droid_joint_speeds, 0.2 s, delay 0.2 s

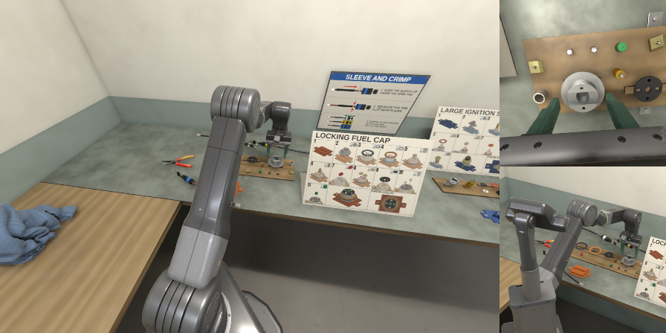R joints 53 58 48 0 74 -8, 416 -575 73, 0 0 -100, 70 71 0, 68. Torso joints 395. Camera -100 -51 643, 61 -43 -67, -58 -82 0

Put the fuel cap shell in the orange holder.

[0.00, 0.09, -0.03, 0.00, -0.06, 0.00, 0.38, 0.000]
